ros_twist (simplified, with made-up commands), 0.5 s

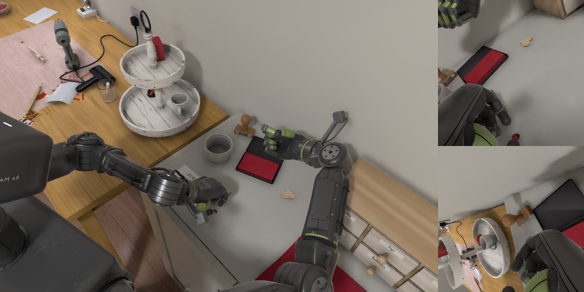R 605 -104 1016, -17 98 13, 57 21 -80, 10, tips 17 29 106, 18 65 108, 6 43 74, -10 40 66, -21 39 60. L 407 -92 851, 4 -11 -99, -96 26 -7, 10, tips 17 -29 106, 18 -65 108, 6 -43 74, -10 -41 66, -22 -39 60. Camera 29 -353 1667, 54 36 -76, 55 -83 0

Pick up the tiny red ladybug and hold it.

right_twist: {linear: {x: 0.000, y: 0.000, z: 0.000}, angular: {x: 0.00, y: 0.00, z: 0.00}}
right_gripper: {position: 0.010}
right_thumb: {thumb_x: 0.000, thumb_y: 0.000, thumb_z: 0.000}
right_index: {index_x: 0.000, index_y: 0.000, index_z: 0.000}
right_middle: {middle_x: 0.000, middle_y: 0.000, middle_z: 0.000}
right_ring: {ring_x: 0.000, ring_y: 0.000, ring_z: 0.000}
right_little: {little_x: 0.000, little_y: 0.000, little_z: 0.000}
left_twist: {linear: {x: 0.001, y: -0.001, z: -0.010}, angular: {x: 0.00, y: 0.00, z: 0.01}}
left_gripper: {position: 0.010}
left_thumb: {thumb_x: 0.000, thumb_y: 0.000, thumb_z: 0.000}
left_index: {index_x: 0.000, index_y: 0.000, index_z: 0.000}
left_middle: {middle_x: 0.000, middle_y: 0.000, middle_z: 0.000}
left_ring: {ring_x: 0.000, ring_y: 0.000, ring_z: 0.000}
left_little: {little_x: 0.000, little_y: 0.000, little_z: 0.000}
